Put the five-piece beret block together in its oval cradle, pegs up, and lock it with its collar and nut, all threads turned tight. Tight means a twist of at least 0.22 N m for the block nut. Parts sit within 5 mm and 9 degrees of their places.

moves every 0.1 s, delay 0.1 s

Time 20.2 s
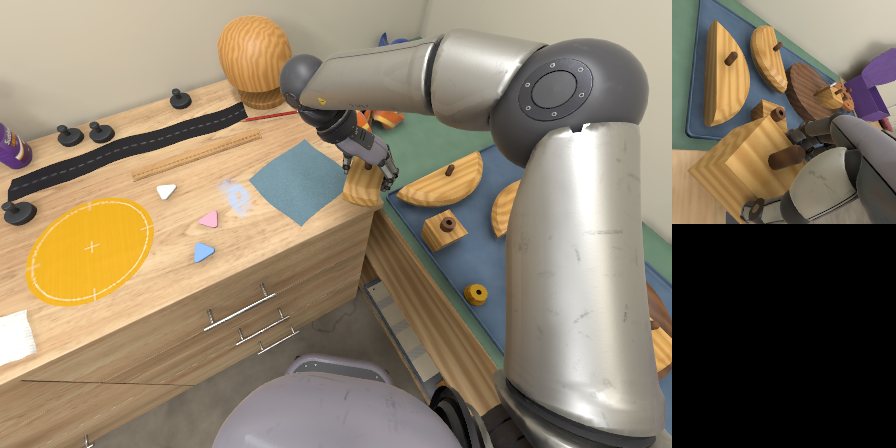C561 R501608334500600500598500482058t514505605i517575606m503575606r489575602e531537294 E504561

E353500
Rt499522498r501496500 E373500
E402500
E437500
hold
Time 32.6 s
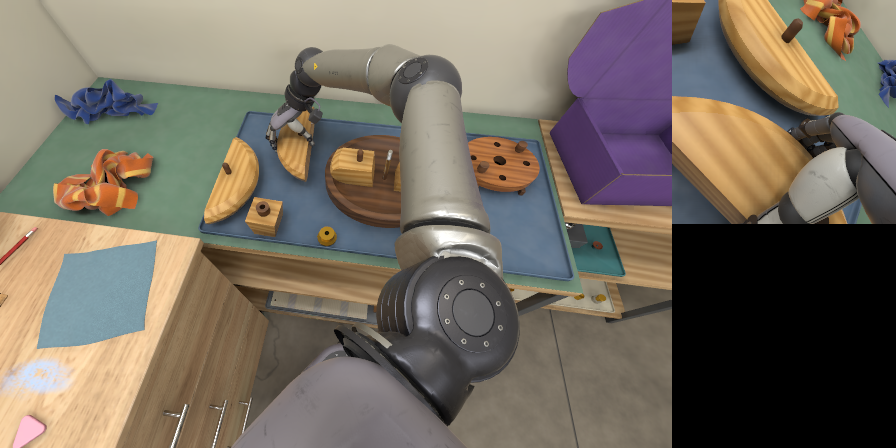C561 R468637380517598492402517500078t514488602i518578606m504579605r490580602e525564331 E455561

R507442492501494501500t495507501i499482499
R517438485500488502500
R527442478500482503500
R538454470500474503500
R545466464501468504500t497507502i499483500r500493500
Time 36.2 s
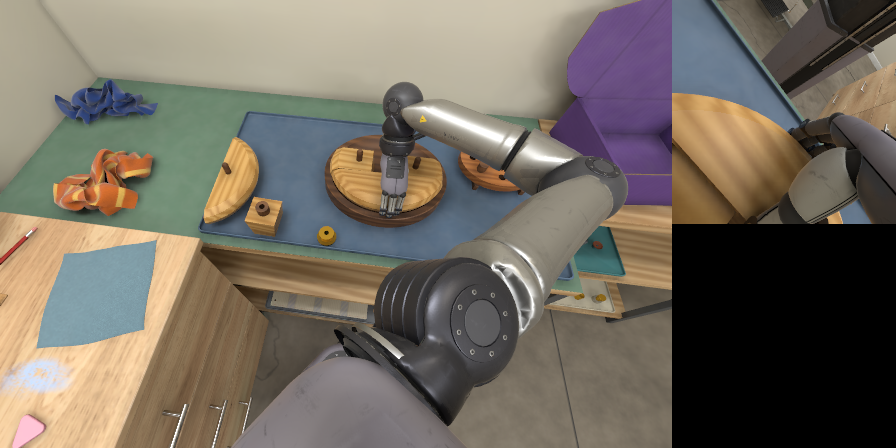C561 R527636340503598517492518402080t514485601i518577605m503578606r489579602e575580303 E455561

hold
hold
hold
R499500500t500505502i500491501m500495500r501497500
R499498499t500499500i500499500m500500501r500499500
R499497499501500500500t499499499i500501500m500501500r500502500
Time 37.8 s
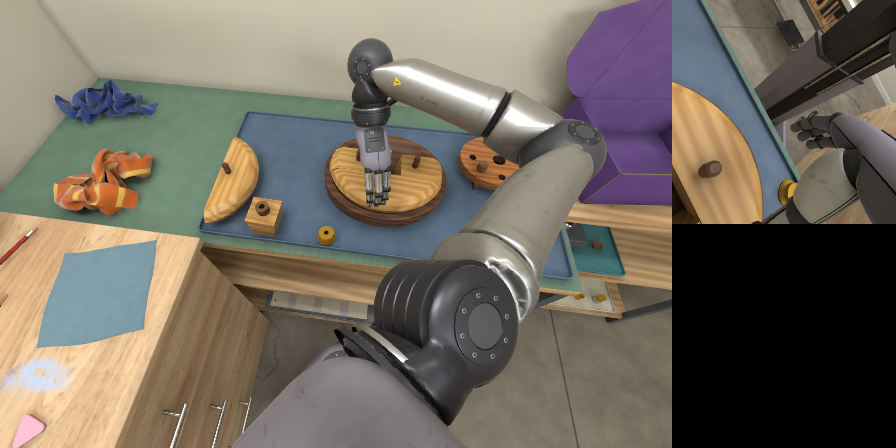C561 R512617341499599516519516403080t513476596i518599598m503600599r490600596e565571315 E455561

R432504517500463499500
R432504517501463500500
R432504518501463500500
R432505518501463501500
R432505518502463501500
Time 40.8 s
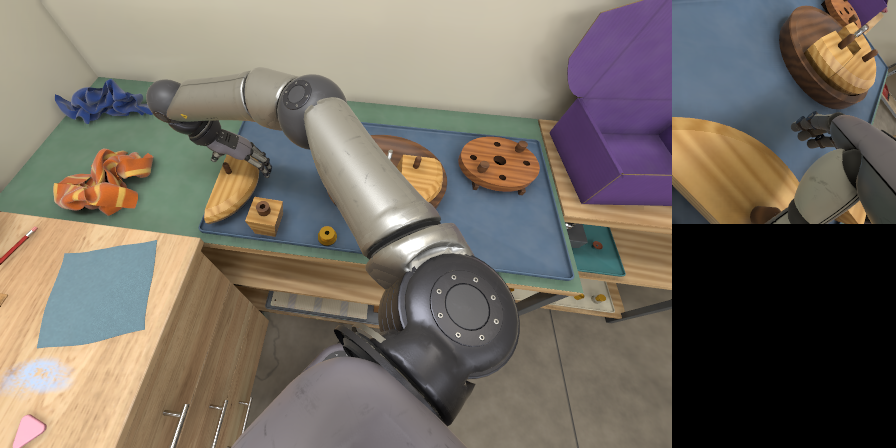C561 R441634361483598508598517494080t513479597i518600598m503601599r489601596e488566324 E455561

R496522501
R497514500
hold
R500503498500499500500t499500500
R500502497t498502502i500495503m500495503r500495503
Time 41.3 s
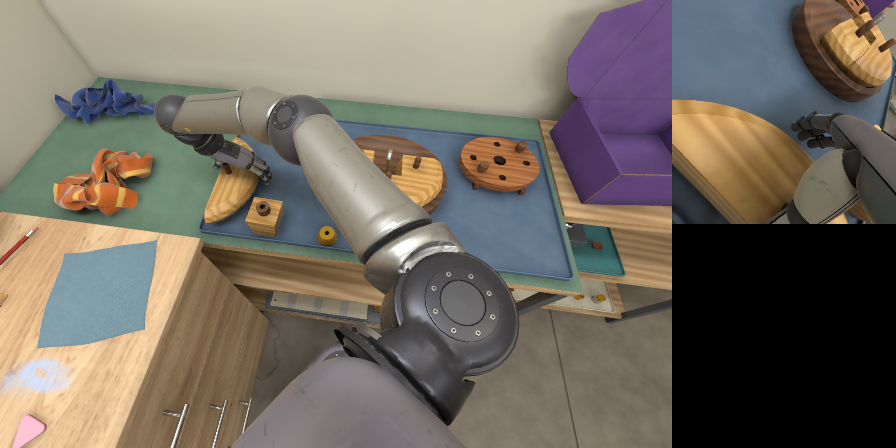C561 R440641362483598508598518494080t514479597i518600598m503601599r489601596e484572322 E455561

Rt499505503i500494504r500494504
Ri500494503m500495503r500494503
Ri500494504m500495503r500494503
Ri500494503m500495503r500494503
Rt499503502i500495503m500495503
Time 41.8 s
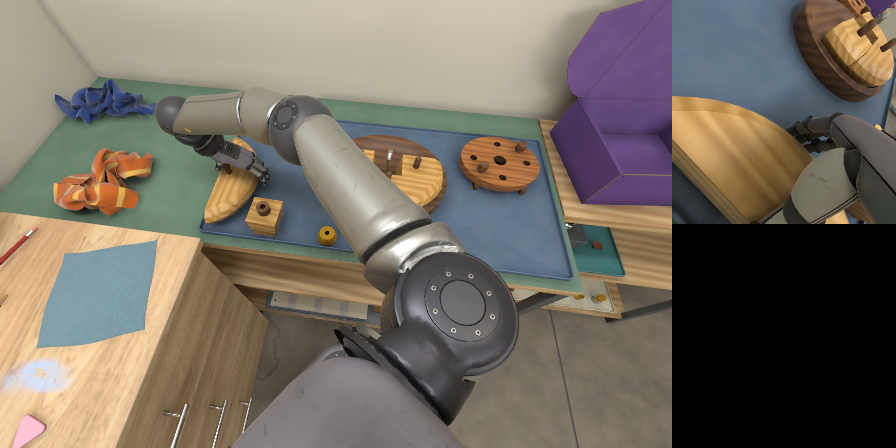C561 R440642361483598508598517494080t514482600i518593602m503594603r489593601e485572322 E455561

Rt499503502i500495502m500495501r500495501
Rt499502501m500494500r500495500
Rt499500499i500497501m500495500r500495500
Ri500494500m500494500r500495500
Rm500494500r500495500
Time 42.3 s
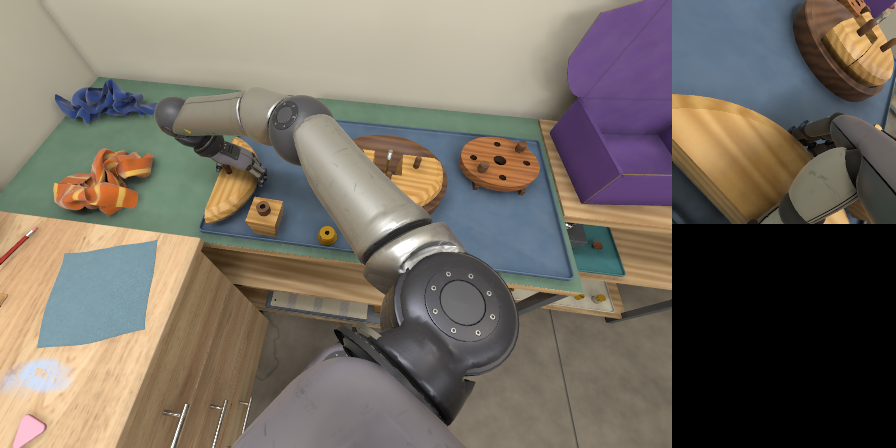C561 R440642361483598508598517495080t513483600i518586605m504585605r490585602e485572322 E455561

Ri500495500m500494500r500495500
Ri500495500m500494500r500495500
Ri500494500m500494500r500495500
Rt500505502i500497500m500499500r500499500
Rt500515505i500494501m500497500r500498500
Rt500525506i500488501m500494500r500496500
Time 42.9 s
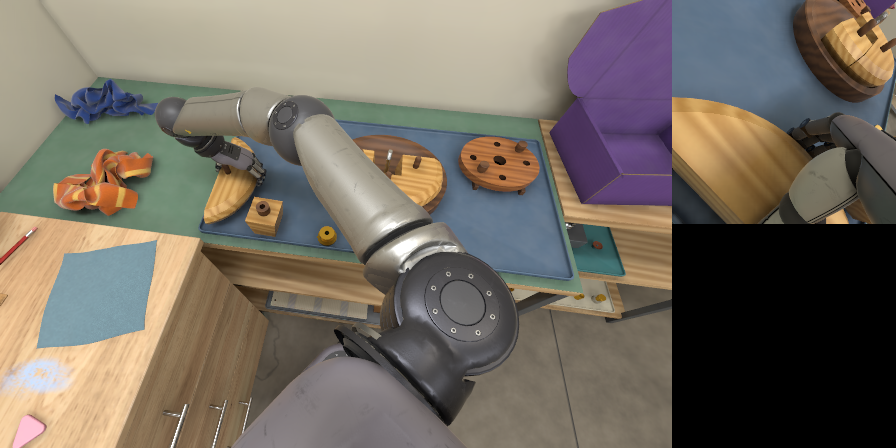C561 R440642361483598508598517495080t512483599i518577605m504578605r490578602e485572322 E455561

Rt500526505i500484501m500491500
Rt499523503i499482500r500494501
Rm500489499
Rt498521503m500488499
Ri500480500
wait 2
Rt497520502r501493501
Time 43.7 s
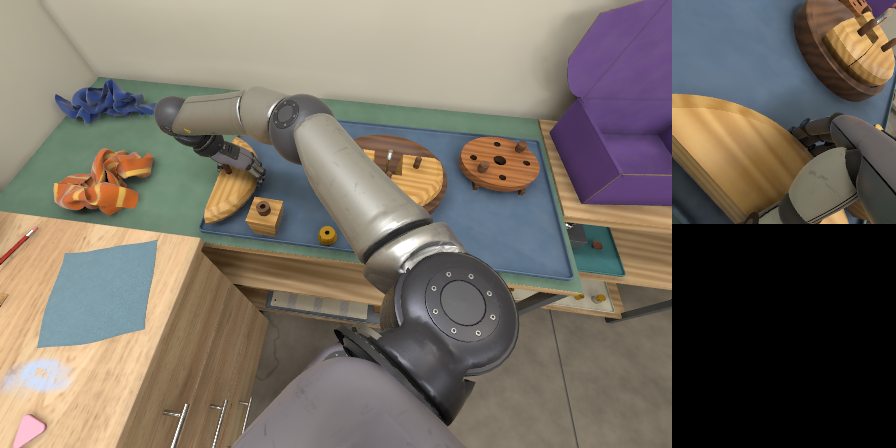C561 R439641361482598508598518495079t514489603i518581605m503581605r489582602e485571323 E455561

hold
R502499499
R501497499500500500500
R500495499t496519502r501494500
R500493499
R500491499
R500489498
R500483498t495517502i499478501
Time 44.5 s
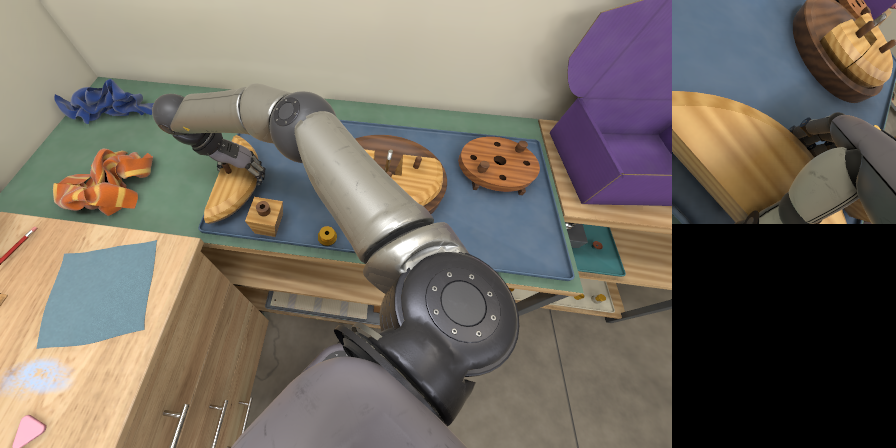C561 R439640361482598508598518495079t513490603i518582605m503582605r490582602e485571322 E455561

R501473498
R505461500500497500500
R512449502500494499500
R524446506500487498500
R539451510500480497500e546470515
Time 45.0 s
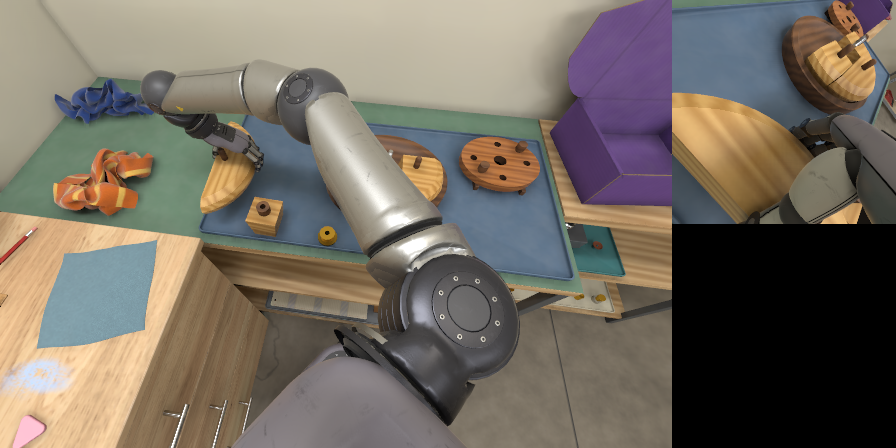C561 R442627362483598508598517499079t512490603i518582605m503582605r490583602e489564324 E455561

R552462514500474496500
R560473516499470495500t496516502r501492501
R563481517499467496500
R565486517498466496500
R565487517498466497500
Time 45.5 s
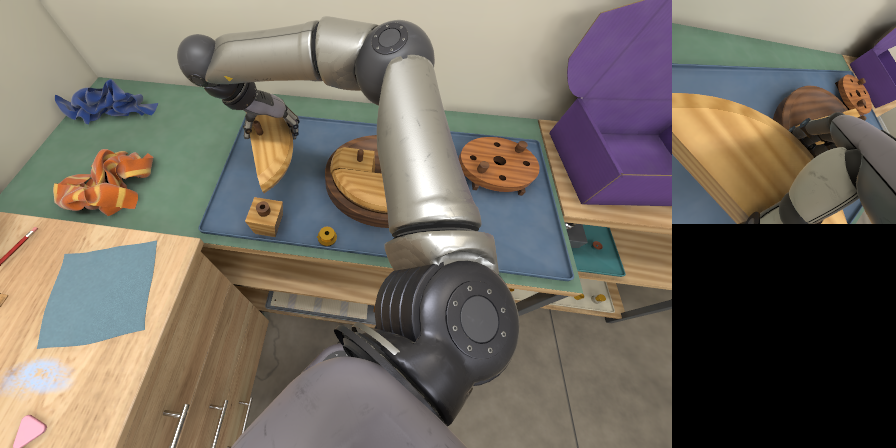C561 R464614368486599501592512538079t512489603i518582605m503582605r490582602e513553329 E455561

R565487517498466497500
R565487517498466497500
R565488517497466498500
R565488517497466498500
R565488517496466499500
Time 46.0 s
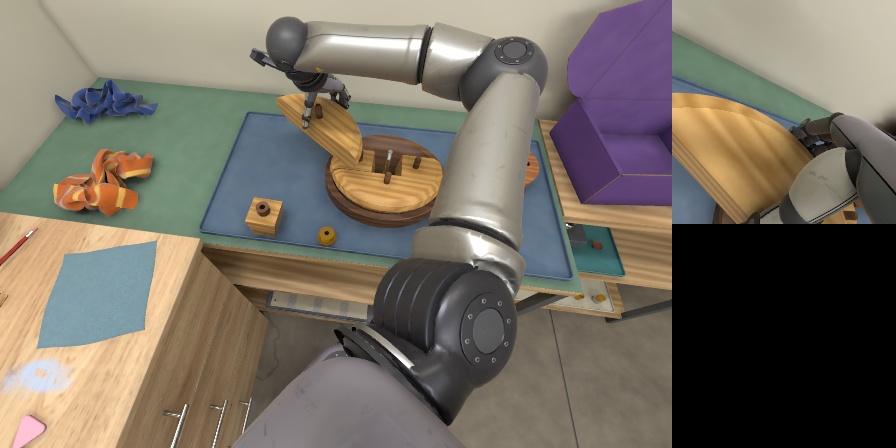C561 R494609377491599492559512580079t512489603i518581605m503582605r490582602e550558324 E455561

R563493517496466499500
R562500517496467500500
R555513515497471500500
R545527513497476501500
R532538509498483500500t497515502i500477501m501486500
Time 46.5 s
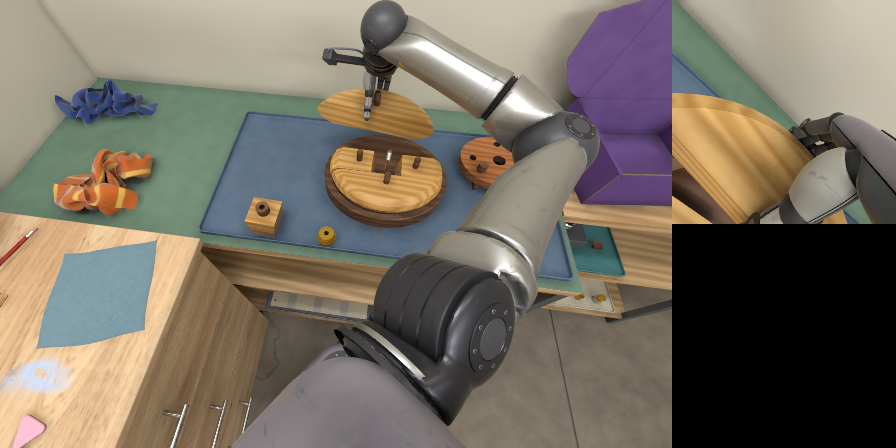C561 R517610383496599484522516596079t512489603i518581605m503582605r490582602e565572314 E455561

R519544505498489500500
R510542502
R503534500
R501522499
hold
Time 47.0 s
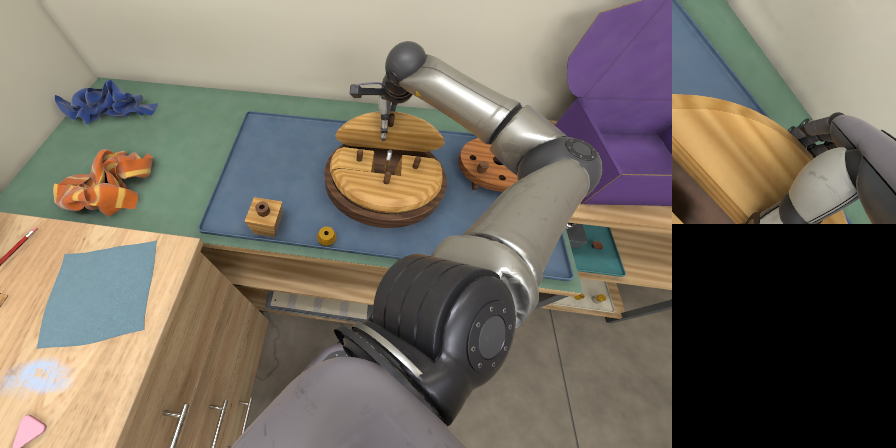C561 R524627385498598482509518598079t512489603i518581605m504581606r490582602e569578310 E455561

R499502499
hold
Rt498515502i498477500r500493501
hold
hold
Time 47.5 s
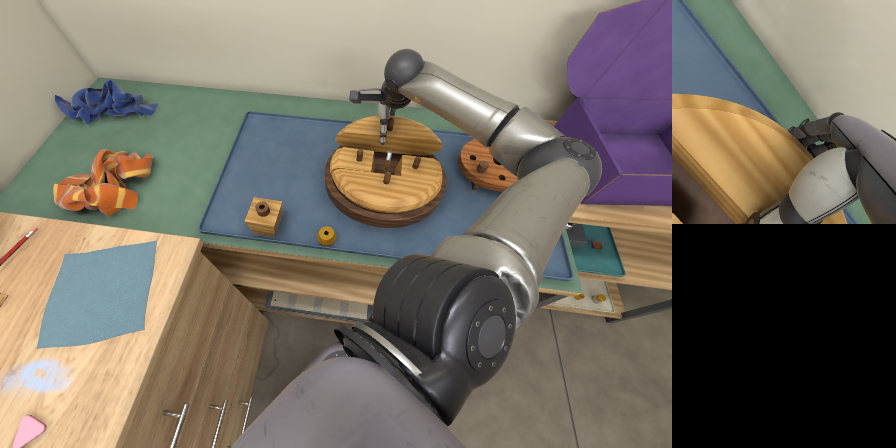C561 R524629385497598482509518598079t512489603i518581605m504581606r490582603e569579310 E455561

hold
hold
R498497499
hold
hold
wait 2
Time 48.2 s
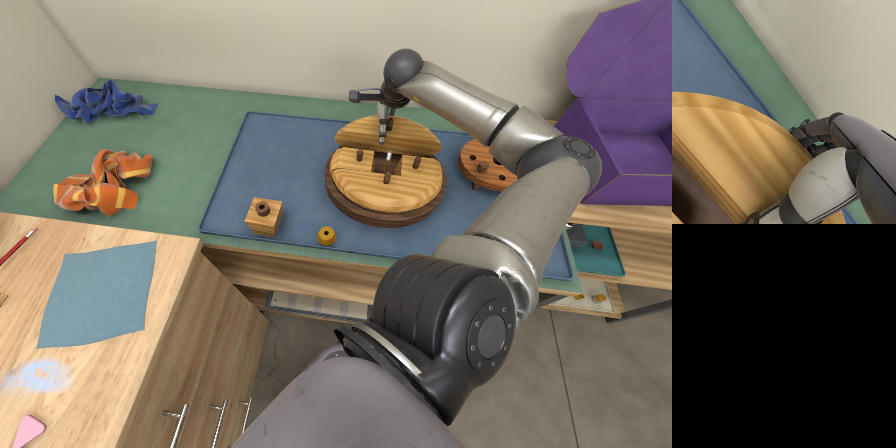C561 R523629385497598482509518598079t513489603i517581605m504581606r489582603e569578310 E455561

R501503494500499501500
R502508490500499502500
R503512487500499502500
R502511487500499502500
R500509488
R499507489
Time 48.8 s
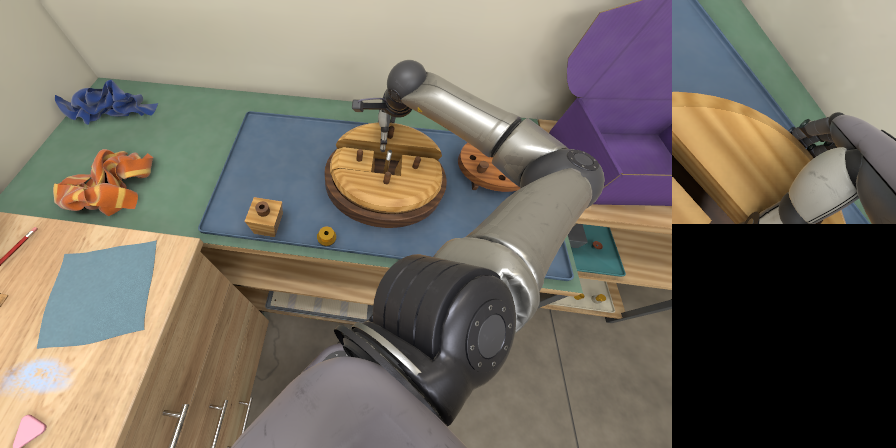C561 R524633382495598482508518598079t513489603i517581605m504581606r489582603e571582307 E455561

R499506492
R499505495
hold
hold
Rt497516502i500477500m501487499r501494501
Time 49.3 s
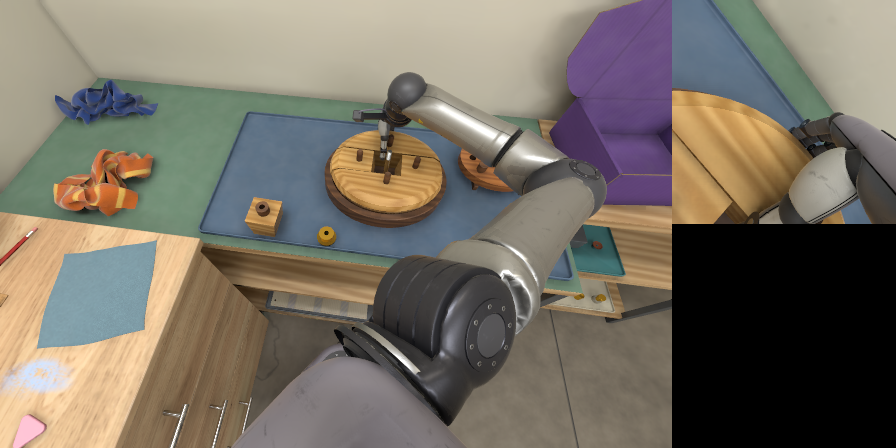C561 R524636379495598483507518598079t513489603i517581605m503581606r489582603e573584305 E455561

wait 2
R500500499500500500500t498508501i500489501m500494500r500497500
R500498499t499500500i499500500m500500501r499500500
R500497499500499500500t500498500i500501500m500501500r500501500
R500495500t500497499i500502500m500502500r500502500
R500486502t500498499i500502500m500503500r500503500
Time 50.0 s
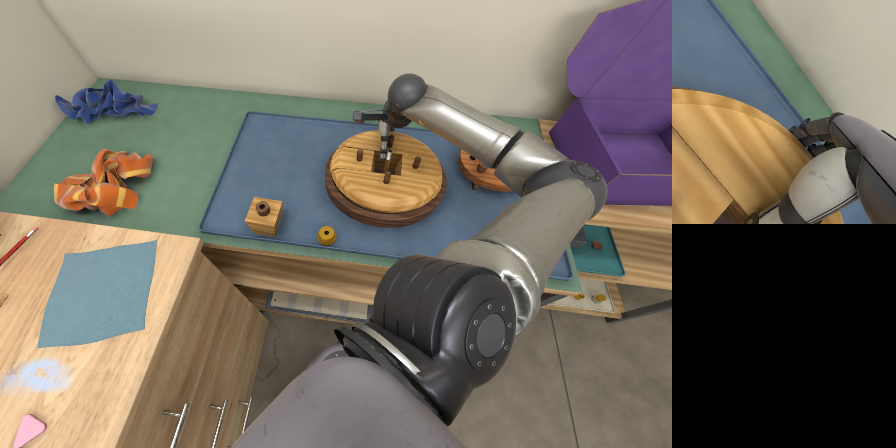C561 R524636379495598483507517598080t513487602i517584605m504583606r489583603e573584305 E455561

R499474502t499507502i500496501m500499500r500502499
R491461498501501499500t499517505i500489502m500495500r501500500
R481456491502501499500t500527505i500484502m500492500r501498500
R466465479503502499500t501530503i500482500m500489500r500497501
R455479468503502499500t500500498i500501498m500495499r500494499
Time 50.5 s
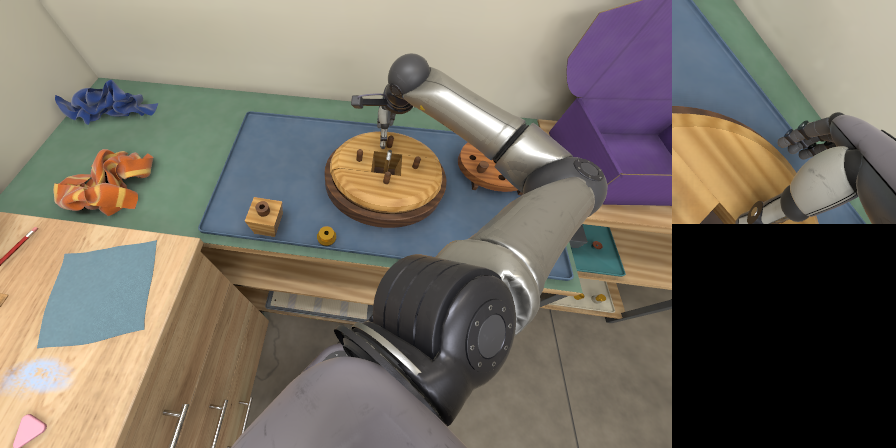C561 R522625379495599484507517598063t512501606i518574607m504580606r490585603e572583306 E455561

R447491461503502498500t500495497i500499498m500495499r500490499
R444496458504502498500t500494498m500495500r500490499
R443497457504502498500t500499499r500490500
R443498456504503499500t500503499m500496500r500495500
R444498457503503499500t500501500i500499500m500499500r500496500
